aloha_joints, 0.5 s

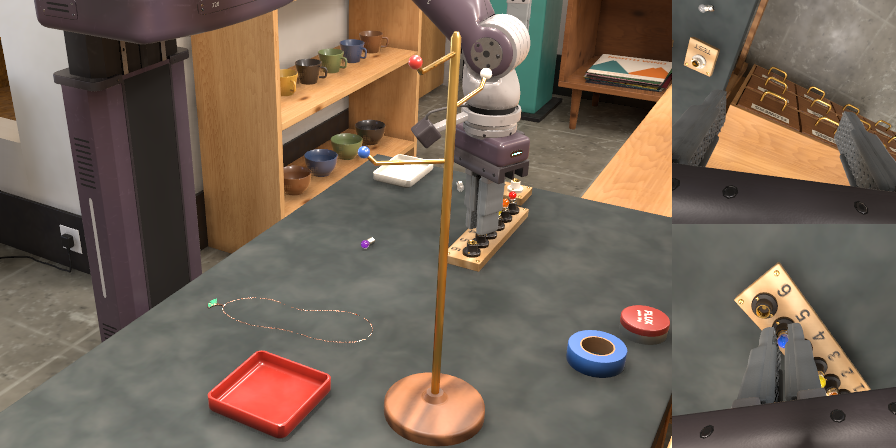R joints -3 79 4 47 0 50 -60, 611 -162 46, 0 0 -100, -89 45 0, 10. L joints -5 33 28 71 1 48 20, 528 150 202, 0 -1 -100, -28 96 -1, 94. Torso joints 777. Camera 946 -1073 526, -46 76 -45, 86 52 -1
[-0.079, 0.569, 0.494, 1.236, 0.013, 0.838, 0.351, 1.00, -0.051, 1.379, 0.066, 0.813, -0.004, 0.881, -1.054, 0.10, 0.777]

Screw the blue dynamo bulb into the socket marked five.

[-0.078, 0.570, 0.494, 1.235, 0.013, 0.839, 0.350, 1.00, -0.051, 1.374, 0.078, 0.806, -0.002, 0.879, 0.147, 0.09, 0.777]
